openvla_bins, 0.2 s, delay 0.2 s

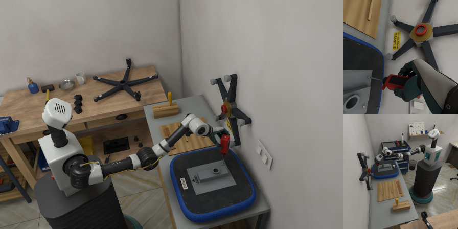R 279 162 1499, 56 78 26, 44 -56 70, 36, tips 14 20 124, 20 71 125, 4 71 125, -13 71 122, -28 70 109. Base. Camera 1337, -7 -77 -64

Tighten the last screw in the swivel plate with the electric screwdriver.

128 129 129 128 128 128 56 128 128 128 128 128 128 128 128 128 128 128 128 128 128 128 128 128 128
